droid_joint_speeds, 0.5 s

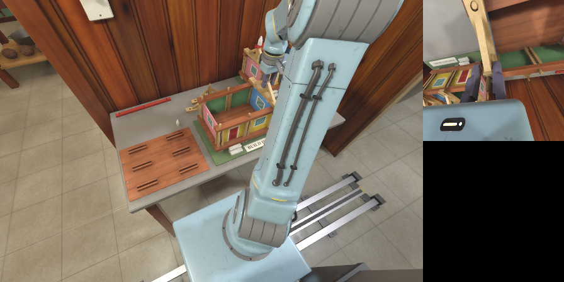R joints 39 16 6 106 -20 67 -51, 426 -251 188, 0 0 -100, 0 100 0, 22. Torso joints 421. Base. Camera 6 154 611, 53 -24 -81, -42 -91 0

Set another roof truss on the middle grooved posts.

[-0.01, -0.04, 0.00, -0.04, -0.03, 0.11, -0.03, 0.69, 0.000, 0.000, 0.000, 0.000]
